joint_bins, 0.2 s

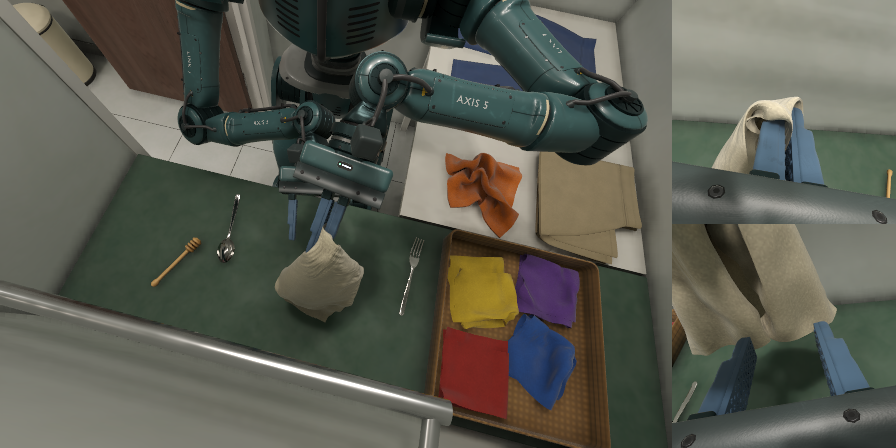R joints 33 10 -67 118 -25 -89 60, 460 32 988, 92 11 -38, 12 -99 -1, 47. L joints 92 37 -81 123 37 -80 76, 527 64 1149, 86 -18 -47, -21 -98 0, 2. Torso joints 421. Base. Camera 638 89 1530, -36 -2 -93, -17 99 5

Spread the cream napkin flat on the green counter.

130 141 132 136 148 146 119 110 128 128 128 128 128 128 128 0 128 128 128 128
